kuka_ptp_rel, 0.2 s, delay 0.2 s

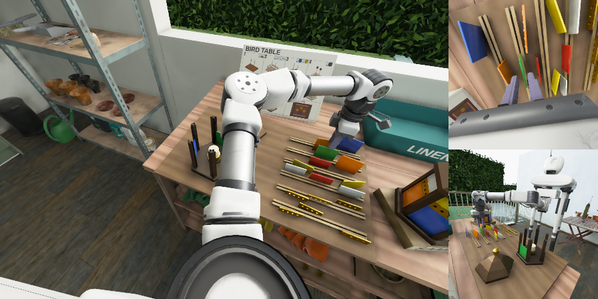R joints -12 105 97 83 75 85 34, 748 -289 112, 0 0 -100, -97 23 0, 20. Torso joints 638. Base. Camera 247 14 577, 65 12 -75, 18 -98 0

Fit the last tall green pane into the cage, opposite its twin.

PTP_REL {A1 0.07, A2 -0.63, A3 0.55, A4 0.14, A5 0.56, A6 -0.66, A7 -0.15}
